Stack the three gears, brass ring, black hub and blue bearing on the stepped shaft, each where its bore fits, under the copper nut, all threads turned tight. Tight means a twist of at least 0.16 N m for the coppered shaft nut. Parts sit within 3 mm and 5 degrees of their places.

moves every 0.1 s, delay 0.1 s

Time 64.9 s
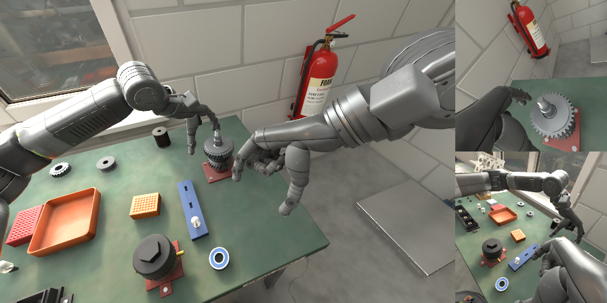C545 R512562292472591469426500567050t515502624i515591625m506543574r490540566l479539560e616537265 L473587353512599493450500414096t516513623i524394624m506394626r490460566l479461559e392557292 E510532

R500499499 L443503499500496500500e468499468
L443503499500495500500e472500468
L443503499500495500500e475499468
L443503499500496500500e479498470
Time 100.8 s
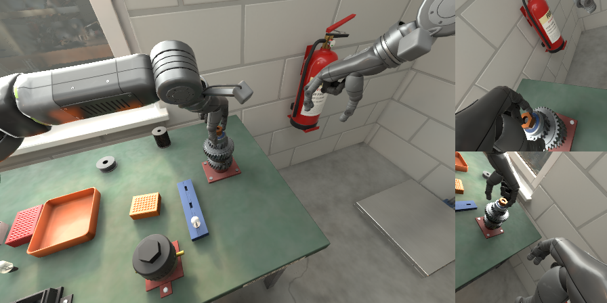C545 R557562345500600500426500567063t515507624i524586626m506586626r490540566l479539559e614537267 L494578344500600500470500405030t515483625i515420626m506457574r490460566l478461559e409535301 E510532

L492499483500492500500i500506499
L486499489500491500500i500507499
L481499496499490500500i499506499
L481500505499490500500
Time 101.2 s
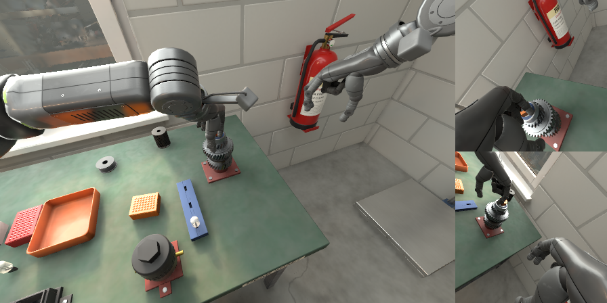C545 R557562345500600500426500567063t515507624i524586626m506586626r490540566l479539559e614537267 L490578340500600500481500402025t515483625i517430624m506457574r490460566l479461560e407534301 E510532

L485500512500491500500i498497501
L493501516500491501500i498494501
L500501518500491501500i498492502
L509500516500492500500i498491501
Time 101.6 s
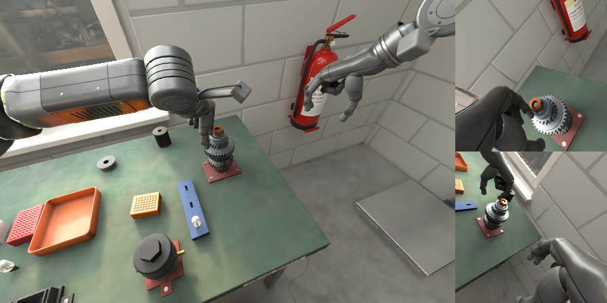C545 R557562345500600500426500567063t515507624i524586626m506586626r490540566l479539559e614538267 L487578345500600500494500400025t515483625i514429625m506457574r490460566l479461560e409534301 E510532

L515499512500492500500i499492501
L519499504500492500500i500495500e524493509
L520499497500492500500i501498500
L516498491500492500500i501501500
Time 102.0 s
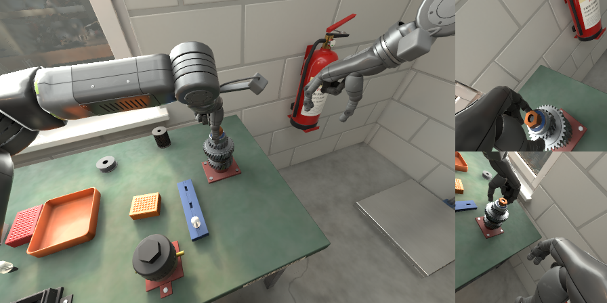C545 R557562345500600500426500567063t515507624i524586626m506586626r490540566l479539559e614537267 L495578348500600500507500400030t515483625i514419626m506457574r490460566l479461560e417532305 E510532

L511499486500492500500i501503500
L506499483500492500500i501506500
L499499482500492500500i501508499
L491499484500491500500i500510499
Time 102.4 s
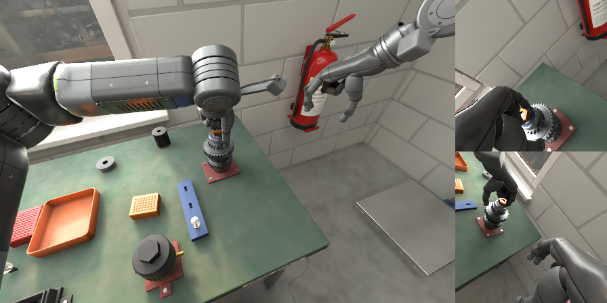C545 R557562345500600500426500567063t515507624i524586626m506586626r490540566l479539559e614537267 L497578342500600500516500401030t515483625i516420626m506457574r490460566l479461560e422531306 E510532

L484499489500491501500i499509499
L480500498500490501500
L481501506499490500500i498499500
L487501512499491500500i498495501
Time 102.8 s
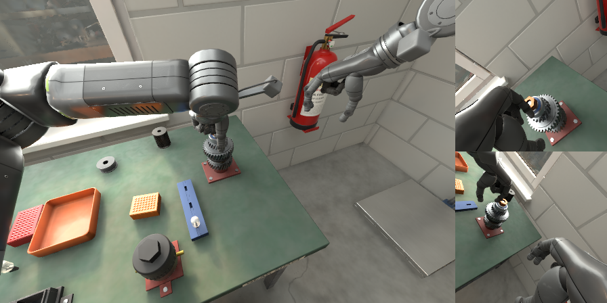C544 R557562345500600500426500567063t515507624i524586626m506586626r490540566l479539559e614538268 L492578341500600500528500404023t515483625i516433624m506457574r490460566l479461560e420531306 E510532

L492501516499491500500i498492501
L500501518500492500500i499490501
L508500517500492500500i499491501e518498505
L514499512500492500500i500494501
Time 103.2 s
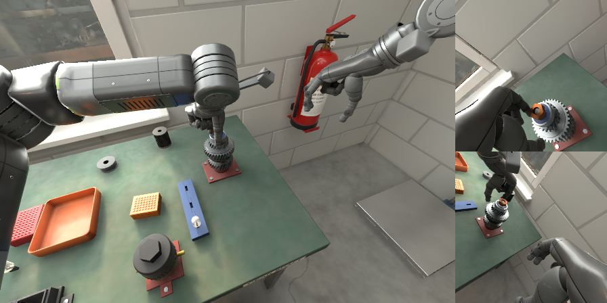C545 R557562345500600500426500567063t515507624i524586626m506586626r490540566l479539559e614537267 L492578348500600499541499409028t515483625i513422625m506457574r490460566l479461560e424531306 E510532

L518498506500492500500i501498500
L518499499500492500500i501501500
L516499492501492500500i501503500e523496503
L511499487501492500500i501506500e518488499
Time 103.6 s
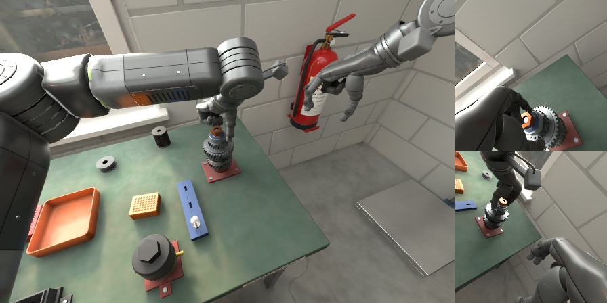C545 R557562345500600500426500567063t515507624i524586626m506586626r490540566l479539559e614537267 L499578347500600500551500414031t515483625i515417626m506457574r490460566l479461560e433529308 E510532

L506499483500492500500i501508500e513485497
L498499482500491500500i500510499e506483495
Re499501501 L489500484499491500500i499509499e501483494
L483499490500490500500i498504499e496484493
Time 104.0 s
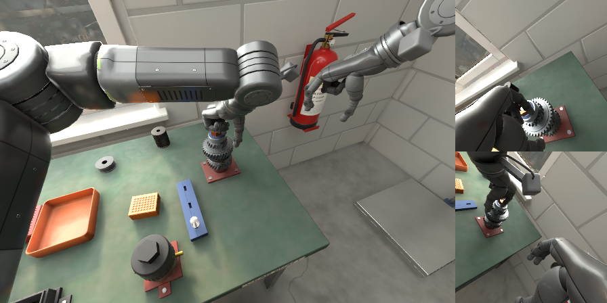C545 R557562345500600500426500567063t515507624i524586626m506586626r490540566l479539559e613537267 L499578342500600500559500419025t515483625i517430625m506457574r490460566l479461560e436523306 E510532

L480500498500490500500i497499500e494490495
L482501506499491500500i497495500e495497498
L485500513499491500500i498493501e500500500
L492500517500491500500i499491501
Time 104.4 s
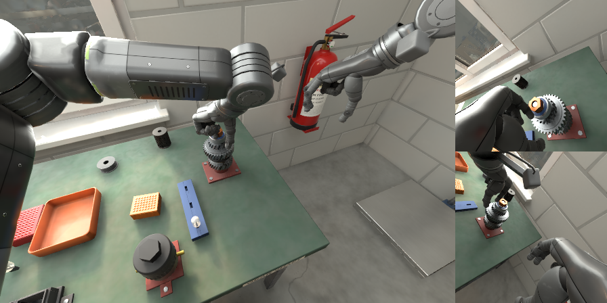C544 R557562345500600500426500567063t515507624i524586626m506586626r490540566l479539559e614538268 L493579344500600500569500428024t515483625i515431624m506457574r490460566l479461560e435520305 E510532

L499500519500492500500i499491501
L507499517500492500500i500494500e520502503
L513499513500492500500e526496500
L516498506500492500500i501500500e528495499
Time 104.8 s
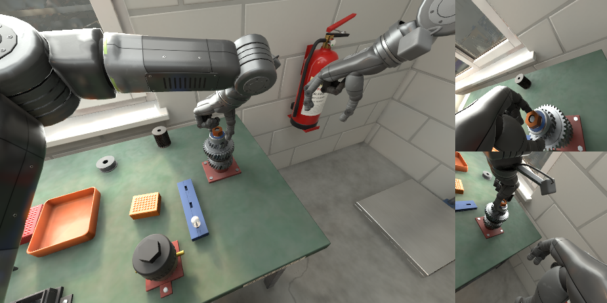C545 R557562345500600500426500567063t515507624i524586626m506586626r490540566l479539559e614537267 L496579351500600499578500438029t515483625i514420625m506457574r490460566l479461560e442520305 E510532

L517498499501492500500i501502500e525498499
L515498492501492500500i501505500
L511499487500492500500i501508500
L504499483499492500500i500510500
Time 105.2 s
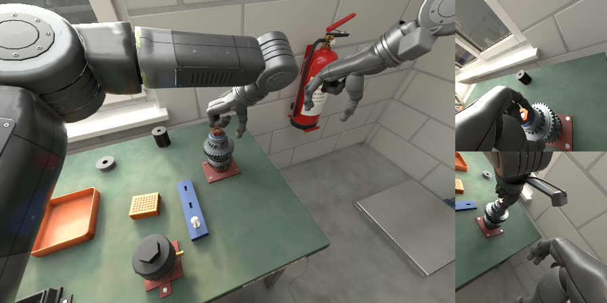C545 R557562345500600500426500567063t515507624i524586626m506586626r490540566l479539559e614537266 L501578349500600500584500446031t515483625i517418626m506457574r490460566l479461560e450519304 E510532

L497499480499491500500i499511500
L488499482500490500500i497507499e496497499
L482499490500490500500e495491496
L480500500500491500500i497496500e496491496
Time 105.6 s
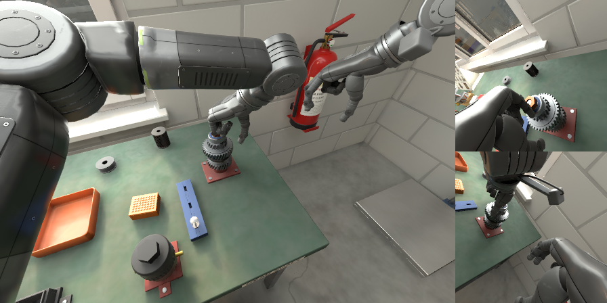C544 R557562345500600500426500567063t515507624i524586626m506586626r490540566l479539559e614537267 L499578344500600500590500456024t515483625i516431625m506457574r490460566l479461560e449517304 E510532

L483501507499492500500i497495500
L486500514500491500500i498493501
L491500517500491500500i499492501
L493499516500494500500i499494501
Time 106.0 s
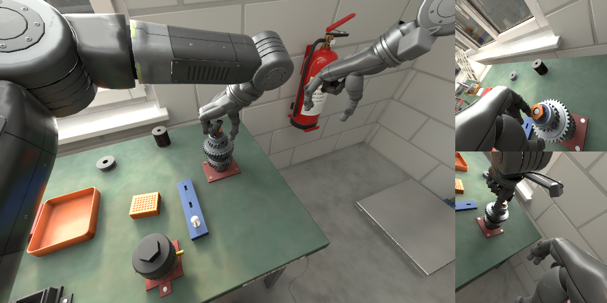C545 R557562345500600500426500567063t515507624i524586626m506586626r490540566l479539559e614537267 L494578349500600500595500469028t515483625i513423626m506457574r490460566l479461560e449517304 E510532

L492499510500497500500i500498500
L492499503i501500500
Li501502500
Li501502500
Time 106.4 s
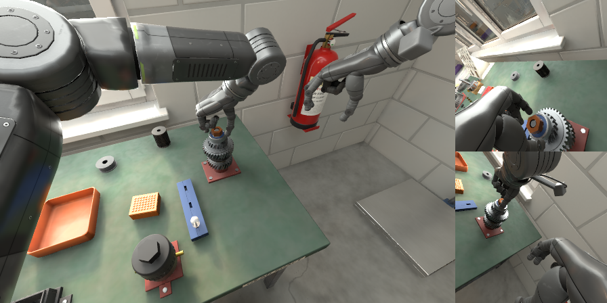C545 R557561345500600500426500567063t515507624i524586626m506586626r490540566l479539559e614537267 L492578351500600499595500470028t515483625i514423626m506457574r490460566l479461560e449518304 E510532

hold
L499499500
hold
L501499499
L505499498
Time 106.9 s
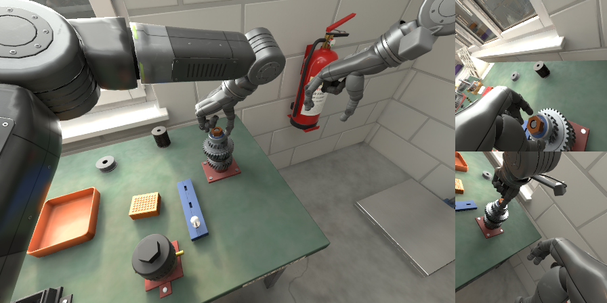C545 R557562345500600500426500567063t515507624i524586626m506586626r490540566l479539559e614537267 L492578351500600500595500470027t515483625i515424626m506457574r490460566l479461560e449518304 E510532

L511499502
L515499507
L518499506
L519499500
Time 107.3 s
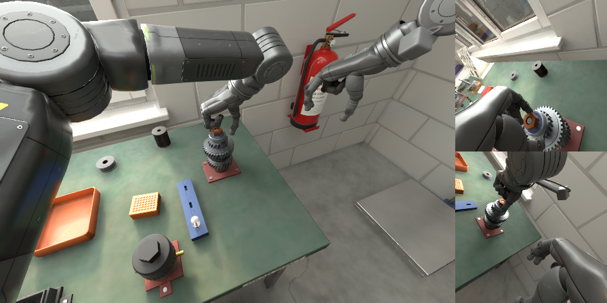C545 R557562345500600500426500567063t515507624i524586626m506586626r490540566l479539559e614537267 L496578353499600499596500471029t515483625i514420626m506457574r490460566l479461560e455520305 E510532

L517499491i501506499
L513499484i500508499
L505499479i499509499
L496498477i498507499e493493498
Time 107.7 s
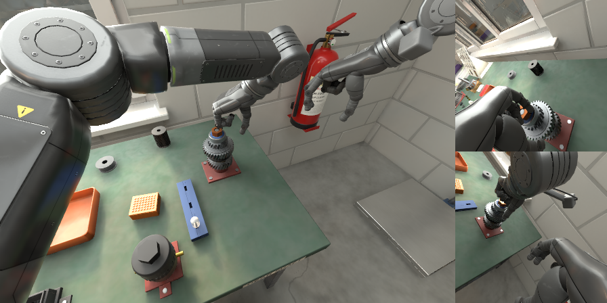C545 R557562344500600500426500567063t515507624i524586626m506586626r490540566l479539559e614537266 L503578350500600500595500469027t515483625i518425625m506457574r490460566l479461560e458519304 E510532

L486498482i497501500
L481499490i498497500
L480501499i498496501
L482500507i499494501
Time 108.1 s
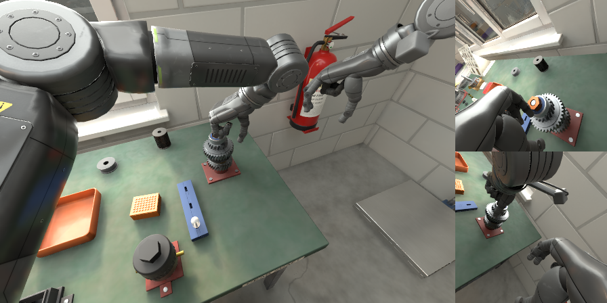C544 R557562345500600500426500567063t515507624i524586626m506586626r490540566l479539559e614538268 L498579345500600500595500470024t515483625i515431624m506457574r490460566l479461560e452518305 E510532

L482500515i500493501
L483499519i501494501
L489499514i501497500
Li501500500
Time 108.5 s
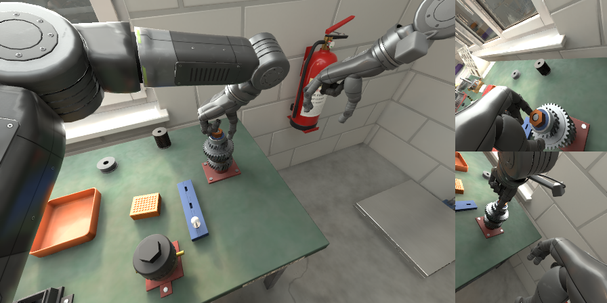C544 R557562345500600500426500567063t515507624i524586626m506586626r490540566l479539559e614538267 L492579351500600499596500470028t515483625i515423626m506457574r490460566l479461560e449519305 E510532

hold
Li500502500
Li500501500
L499499499500499500500t500495500i500505500
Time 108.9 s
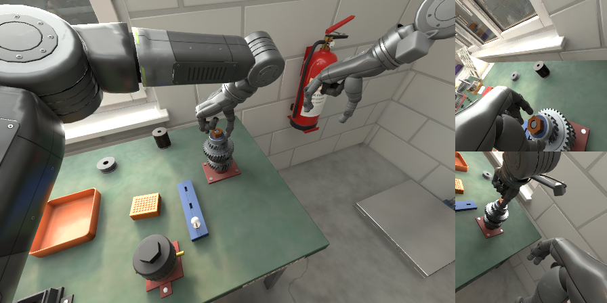C544 R557562345500600500426500567063t515507624i524586626m506586626r490540566l479539559e614538267 L492579351500600500595500470027t515483625i515424626m506457574r490460566l479461560e448519305 E510532

L499499499500496500500i500506500
L500499499500495500500t500495500
Lt500495500i500506500
Lt500496500i500506500
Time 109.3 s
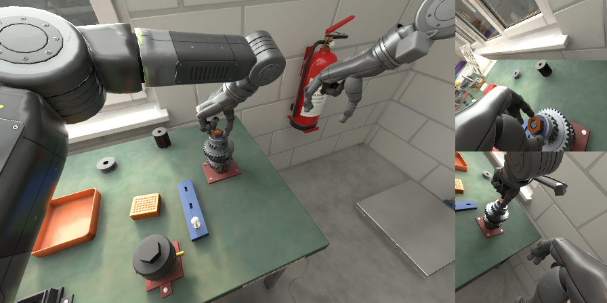C544 R557562345500600500426500567063t515507624i524586626m506586626r490540566l479539559e614538267 L492579351499600499597500475019t515477625i515430626m506457574r490460566l479461560e450520305 E510532

Lt500495500i500506500
Lt500495500
L499499499t500495500i500501500
Lt500499499i500503499
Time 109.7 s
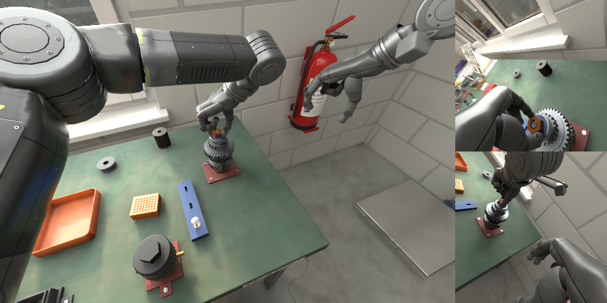C544 R557562345500600500426500567063t515507624i524586626m506586626r490540566l479539559e614538267 L492579351499600499597500475013t515473625i515433626m506457574r490460566l479461560e450520305 E510532

L499499499t501486496i502517495m500500499r500500498l500500499
L499499499500509499500t503473490i505530488m500500497r500500497l500500497
L499499499500524499500t504464484i507538481e483493497
L499499499500537499500m500500497r500500497
L499498499500542500500m500500497r500500497l501499498
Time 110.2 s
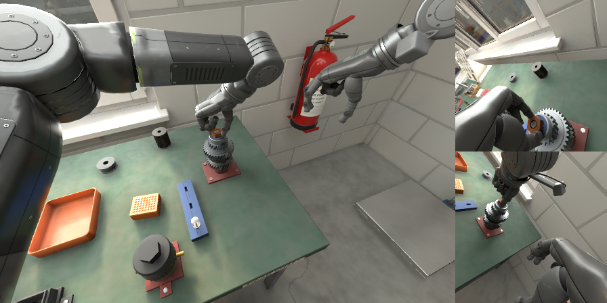C545 R557562345500600500426500567063t515507624i524586626m506586626r490540566l479539559e614538267 L492579351500600499586500448010t515471624i515435625m506456571r490460563l479461557e443517304 E510532

L499498499500542500500m500500497l501499498e467494494
L500499499500542499500m500500497r500500497l501499498
L500499499500542499500m500500497r500500497l500500498
L500499499500542499500e462507494
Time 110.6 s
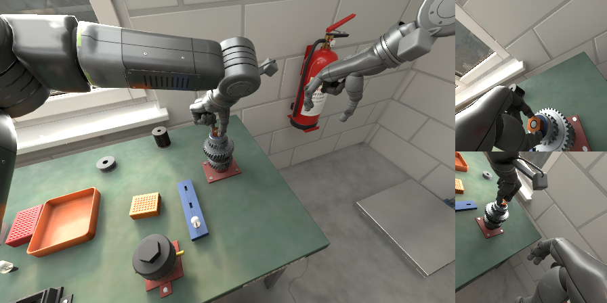C545 R557562345500600500426500567063t515507624i524586626m506586626r490540566l479539559e614537267 L492579351500600499548500412009t515470624i515435625m507456568r490460560l479460555e428516301 E510532

L500499499500542499500i507537482m500500497r500499497l500500498
L500499499500540499500
L500499498500534500500
L500498498500525500500m500499498r499499499l500499499e482509496
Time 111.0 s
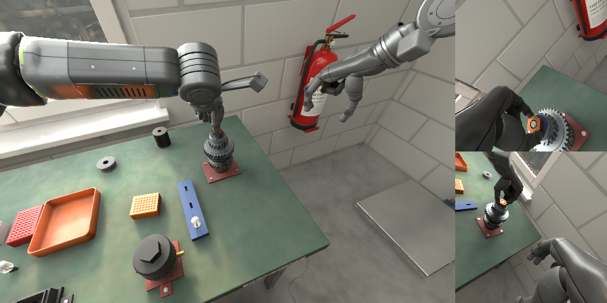C545 R557562345500600500426500567063t515507624i524586626m506586626r490540566l479539559e614538267 L492579351500600500493500400009t516470624i515435625m507456564r491459557l479460552e414521299 E510532

L501499498500518500500
L501499498500515499500
L502499498499515499500t499466484r500498499l500499499
L502498498499515500500
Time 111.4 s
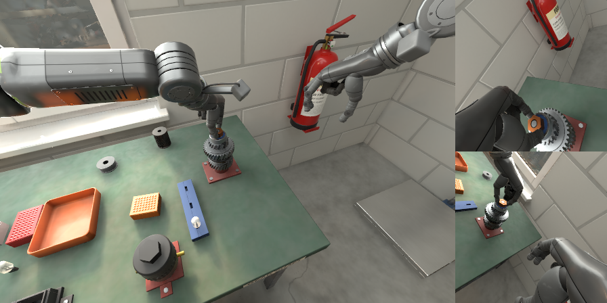C545 R557562345500600500426500567063t515507624i524586626m506586626r490540566l479539559e614538267 L491579351500600500467500405010t519470624i515435625m507455563r490459557l478459552e409523298 E510532

L502498498500515500500
L502499498500515500500
L502499497499515500500e496506500
L502498497499515500500t496466485i507538481
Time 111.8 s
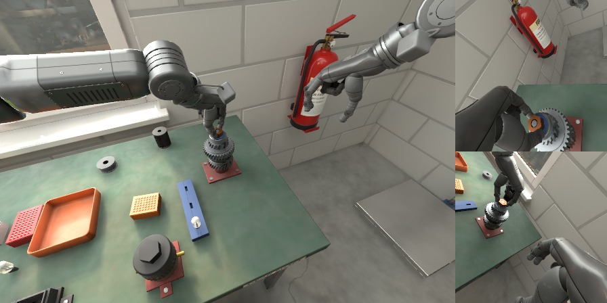C545 R557562345500600500426500567063t515507624i524586626m506586626r490540566l479539559e614538267 L491579351500600500449500414009t520470624i515435625m507455563r490457556l478458551e406526297 E510532

L502499497499515500500
L503499497499516500500
L502499497499513500500
Lt494466485
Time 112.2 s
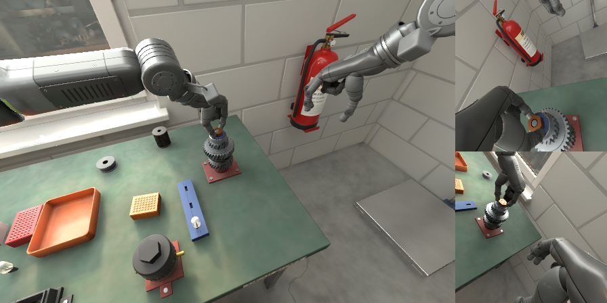C545 R557562345500600500426500567063t515507624i524586626m506586626r490540566l479539559e614537267 L491579351500600500433500426010t521470624i515435626m507455563r490457556l478458551e405529297 E510532

hold
Lt491467485
hold
hold
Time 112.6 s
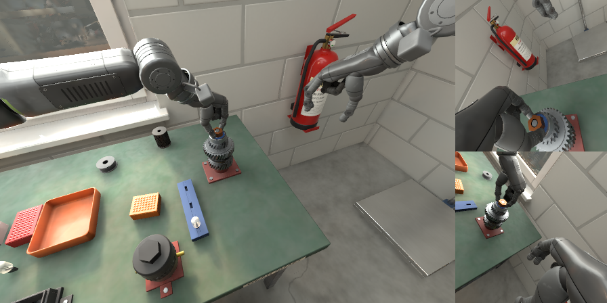C545 R557562345500600500426500567063t515507624i524586626m506586626r490540566l479539559e614537267 L491579352500600500431500428009t522470624i515435626m507455563r490457556l478458551e404529297 E510532

L503499496499503500500
L502499496499505500500t490467484i507539480
L502499496499506500500
L502499496499506500500
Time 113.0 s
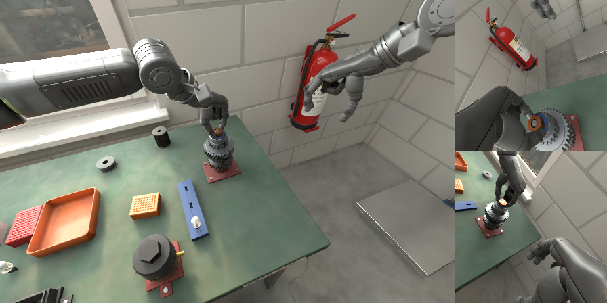C545 R557562345500600500426500567063t515507624i524586626m506586626r490540566l479539559e614537267 L491579351500600500428500430010t522470624i515435626m507455563r490457556l478458551e404530297 E510532

Lt488467485
hold
hold
hold
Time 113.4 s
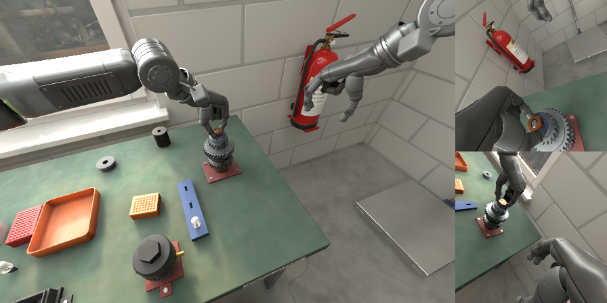C545 R557562345500600500426500567063t515507624i524586626m506586626r490540566l479539559e614537267 L491579351500600500426501432010t521470624i515434626m507455563r490457556l478458551e404530297 E510532

Lt487466484i507540479
L502499497499499501500t495483495i504522493
L502499497499493501500t501500500i500501500e504493501
L502499496499492500500t500501500i500499500
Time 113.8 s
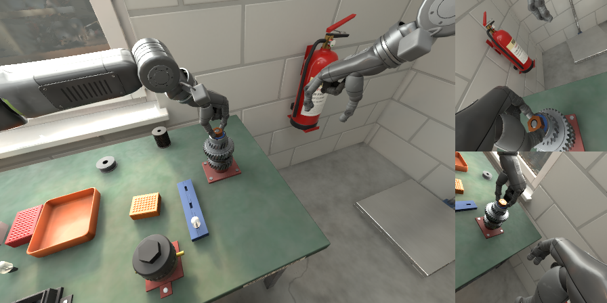C545 R557562345500600500426500567063t515507624i524586626m506586626r490540566l479539559e614537267 L491579352500600500428500431011t521471624i515434626m507455563r490457556l478458551e404529297 E510532

L501499496499495500500t500501500i500498500
Lt500502500i500499500
Lt500503500i500499500
L500495499t498509500i501494499m500501504r500501504l501502502
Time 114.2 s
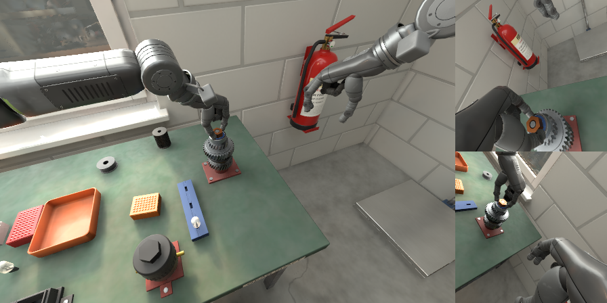C545 R557562345500600500426500567063t515507624i524586626m506586626r490540566l479539559e614538267 L492579351500600499432500426015t521473624i514430626m507455563r490457556l478458551e405529297 E510532

L500488499t496513500i501487499m500502507l500501503
L497478499t495516500i501483499m500502508r500502507l501502506
L491470498t496518500i500483500m500500506l500501504
L481468496t497518500i500484500m500499505r500500503e489491489
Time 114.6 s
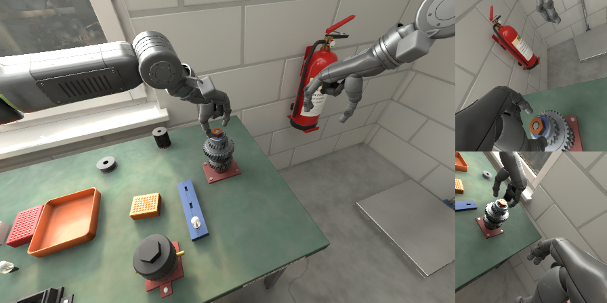C545 R557562345500600500426500567063t515507624i524586626m506586626r490540566l479539559e614538267 L490572351500600499432500426039t517489625i515413625m507457571r490459563l479460556e404526296 E510532

L469473493t498514500i500490500r500500502l500500502e481494484
L462480492r500500502
L461484492
L467487493l500500501
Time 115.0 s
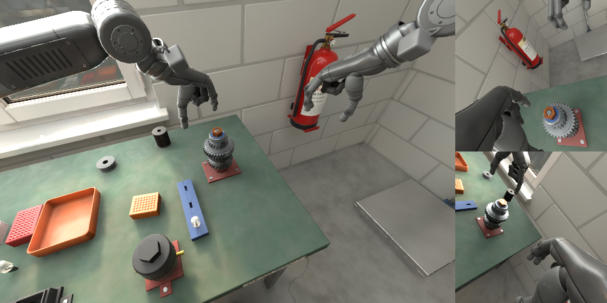C545 R557562345500600500426500567063t515507624i524586626m506586626r490540566l479539559e614537267 L479563349500600500433500426058t515503625i515403625m507456574r490459565l478460558e395525288 E510532

L475491494r500501501
L486494496
L494496498l501500501
hold
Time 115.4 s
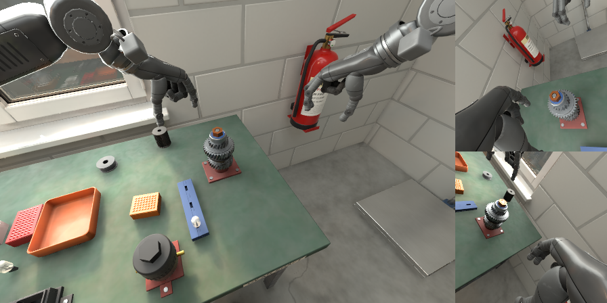C545 R557562345500600500426500567063t515507624i524586626m506586626r490540566l479539559e614537267 L470560347500600499432500426059t515504624i515403625m507456574r490460566l478460559e390527285 E510532

hold
Ll500501500
hold
hold
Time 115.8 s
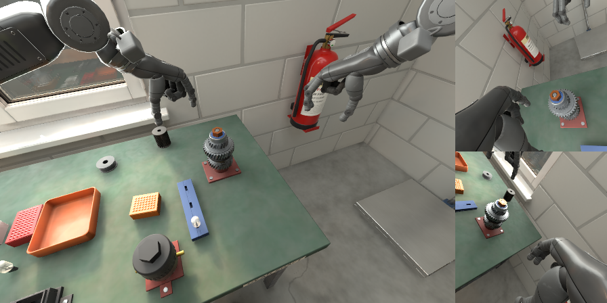C545 R557562345500600500426500567063t515507624i524586626m506586626r490540566l479539559e614537267 L470560347500600499432499426059t515504624i515403625m507456574r490460566l479461559e390527285 E510532

hold
hold
hold
hold
